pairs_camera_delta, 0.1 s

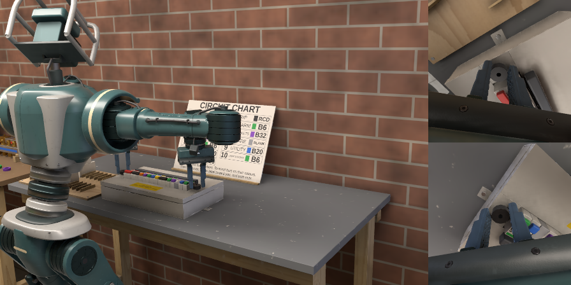R -55 132 1592, 3 97 23, -98 8 -20, 27. L -329 97 1793, 3 97 22, 98 -8 20, 24. Base. Camera 569, -3 -97 -23

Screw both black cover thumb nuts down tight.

R: position x=+2 y=+0 z=+1 rotation rx=-0.6 ry=-18.5 rz=-4.3 grip=+12 | L: position x=-1 y=+0 z=+0 rotation rx=-0.6 ry=-18.5 rz=-4.3 grip=+14 | base forward=+0 left=+0 turn_left=+0.0
